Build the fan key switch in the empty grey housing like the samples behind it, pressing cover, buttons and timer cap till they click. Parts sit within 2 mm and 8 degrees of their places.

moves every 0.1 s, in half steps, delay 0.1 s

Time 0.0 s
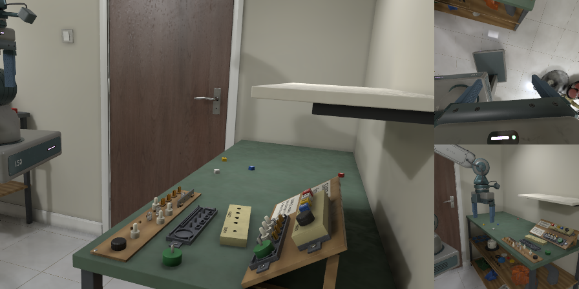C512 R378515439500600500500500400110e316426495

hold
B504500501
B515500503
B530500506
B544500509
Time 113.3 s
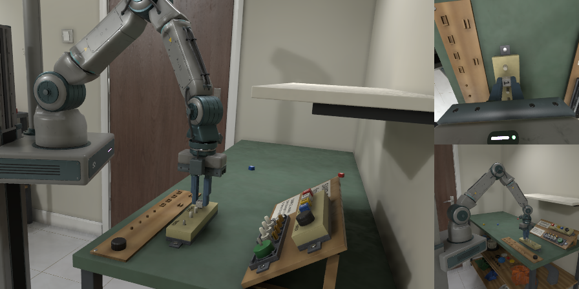C512 R494582452501600501595500469018e452456490

hold
R500500500
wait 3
R500500500500500500513
hold
hold
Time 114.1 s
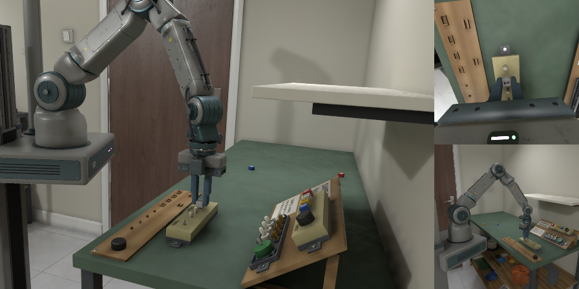C512 R494582452501600501595500469031e452455490

hold
R500494500
R500482500
R503472508
R510472528500502500500
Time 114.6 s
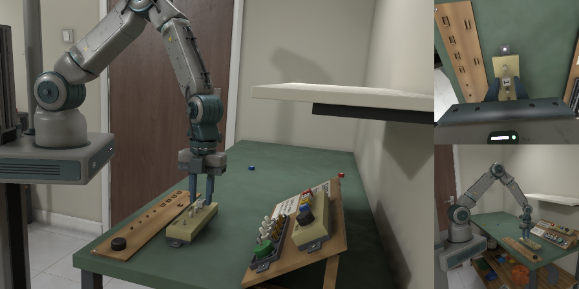C512 R494580452501600501595500469031e451455491

R522478554500506500500
R533484584500510500500
R540488606500512500500
R543490618500514500500e504500581
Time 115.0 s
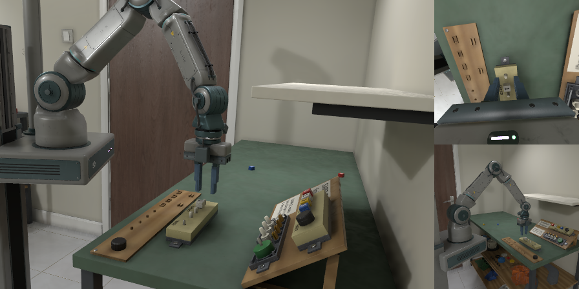C512 R498575462501600501594500466031e450452498

R545492619500516500500
R546494620500518500500
R545496618500518500500
R545498619500518500500
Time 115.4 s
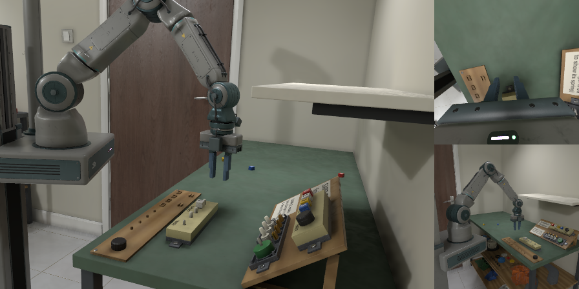C512 R507574486501600501590500456031e450453513

R545500619500520500500e505522574
R545500619500520500500e505528574
R545500618500520500500e504530572
R545500619500520500500e504534567
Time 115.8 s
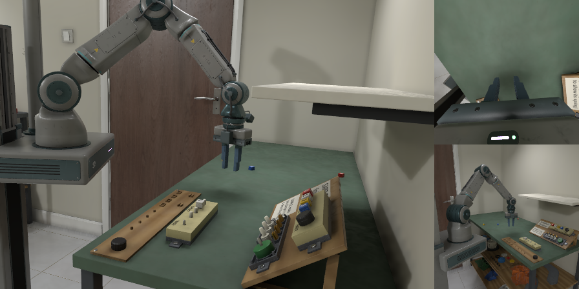C512 R516573513500600501582500443031e451458532

R545500618501520498500e504536563
R545502618501518498500e505542561
R545504618500518500500e508548558
R545506619502518501500e510554555
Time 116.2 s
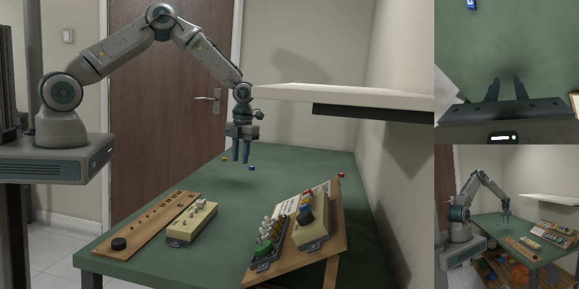C512 R524573534501600501574500433031e452464541

R545506619502516501500
R544508617501516498500
R543510610501514498500
R535512594500510500500
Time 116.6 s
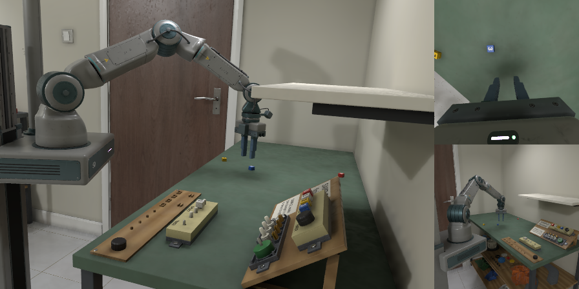C512 R532575559500600501566501425031e454476552

R526518567500506500500
R516528540
R507534517503502499500
R504534505
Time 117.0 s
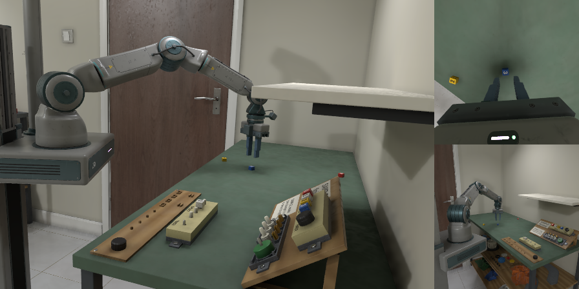C512 R537578574500600500562501422031e457488556

R502526501
R500514500
hold
hold
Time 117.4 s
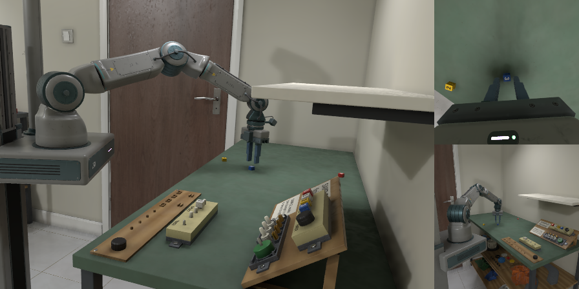C512 R538584574500600501562501421031e458491556

hold
R499514497
R499526497
R499532497
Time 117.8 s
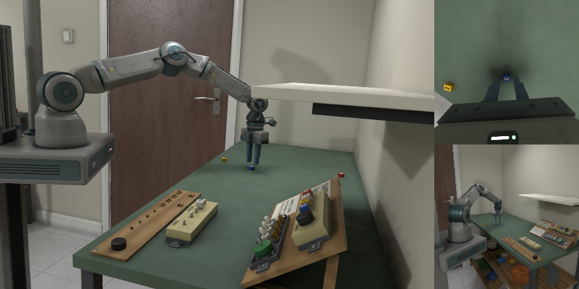C512 R538586574500600502562501421031e459492556

R500526500
R500514500
hold
hold
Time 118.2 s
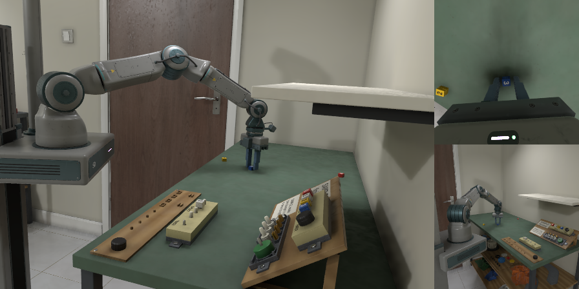C512 R538590574500600502562501421031e460494556

R498500499
hold
hold
R500500500498500499478
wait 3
